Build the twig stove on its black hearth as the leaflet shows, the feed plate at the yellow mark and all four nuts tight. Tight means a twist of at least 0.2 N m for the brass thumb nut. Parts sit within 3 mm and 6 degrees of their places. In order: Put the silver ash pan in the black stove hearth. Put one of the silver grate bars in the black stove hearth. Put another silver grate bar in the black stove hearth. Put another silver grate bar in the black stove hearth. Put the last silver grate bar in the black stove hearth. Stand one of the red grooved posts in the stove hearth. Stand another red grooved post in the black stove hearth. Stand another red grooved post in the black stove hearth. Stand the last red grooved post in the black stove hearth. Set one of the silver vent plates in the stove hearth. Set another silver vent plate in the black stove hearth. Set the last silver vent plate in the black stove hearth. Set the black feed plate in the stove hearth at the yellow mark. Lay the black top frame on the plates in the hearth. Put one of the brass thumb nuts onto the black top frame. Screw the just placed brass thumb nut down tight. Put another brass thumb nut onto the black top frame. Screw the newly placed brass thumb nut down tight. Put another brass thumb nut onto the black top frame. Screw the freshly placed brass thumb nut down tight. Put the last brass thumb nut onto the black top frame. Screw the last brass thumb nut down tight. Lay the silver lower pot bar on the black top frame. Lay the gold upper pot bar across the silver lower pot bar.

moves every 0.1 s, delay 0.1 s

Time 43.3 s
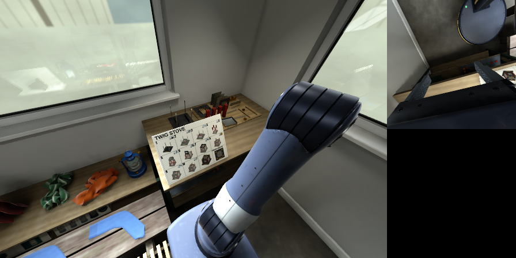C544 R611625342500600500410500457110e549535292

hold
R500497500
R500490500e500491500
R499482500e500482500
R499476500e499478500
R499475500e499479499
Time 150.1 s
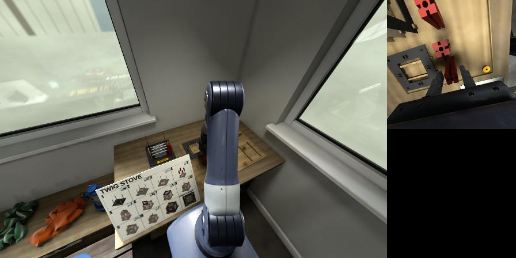C544 R520679371500600499544499410042e521548327

R501499500501500500460
R501499500500500500460
R500499499500500500460
hold
hold
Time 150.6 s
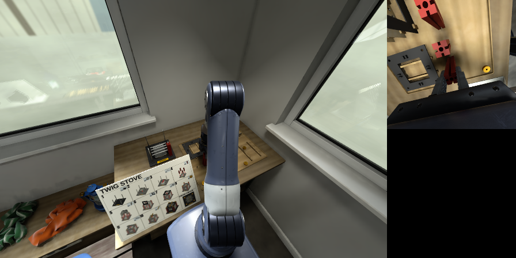C544 R520679371500600500544500410024e521547327

hold
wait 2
R501492500
R500484500
R497477500500501500500
R492474499500504500500
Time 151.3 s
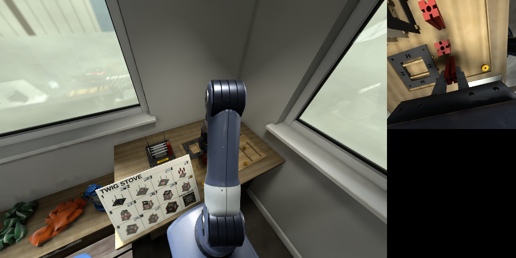C544 R519673371500600500544500410024e521544322

R483478500500509500500
R474485501500513500500
R469487502500515500500
R466485502500517500500
R465485501500518501500
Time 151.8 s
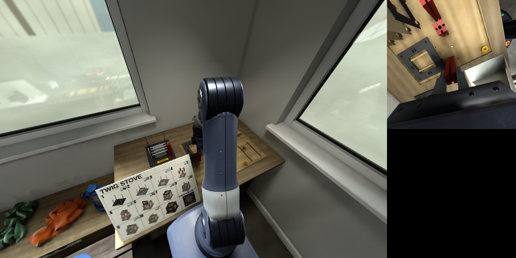C544 R505664372501600500520500402024e514541316

R464485502500518501500
R465486502500517500500
R465486502500517500500
R464485502500518501500
R466485502500518501500
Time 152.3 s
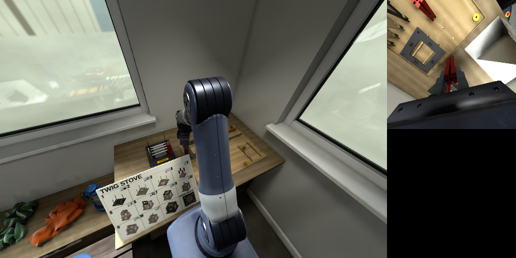C544 R485656373501600500486500401024e507541314

R466485501500518500500
R465485502500518500500
R464485502500518501500
R465485502500517501500
R465485502501517500500
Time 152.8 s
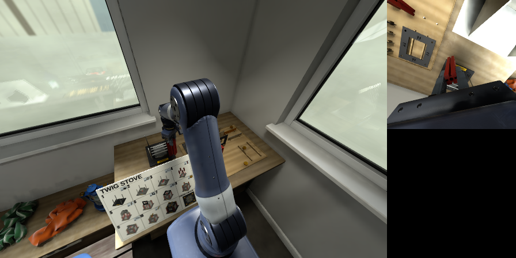C544 R466649374500600499454500411024e500542313

R465485502501518500500
R465485501500518501500
R466485502500518501500
R466485502500518500500
R464485502500518500500
